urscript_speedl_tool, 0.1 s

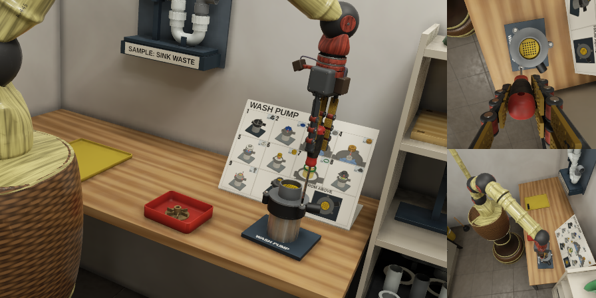R 257 368 1070, -1 100 0, 63 1 78, 30. Base. Camera 666, 4 36 93, 99 -11 0

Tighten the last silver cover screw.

speedl(in_tool([0.006, 0.007, -0.003, -0.03, -0.02, -2.16]), a=5)
rq_move(214)
set_base([0.000, 0.000, 0.00])
